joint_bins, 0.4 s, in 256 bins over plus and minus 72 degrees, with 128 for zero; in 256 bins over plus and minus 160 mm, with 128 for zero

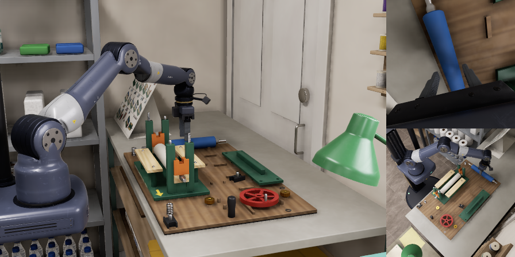R joints -37 64 37 0 78 37, 572 382 949, 0 -1 -100, 0 -100 1, 56. Torso joints 531. Base. Camera 111 -1284 1415, 28 93 -25, 96 -29 -1

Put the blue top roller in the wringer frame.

128 131 130 128 123 128 129 128 128 128 128
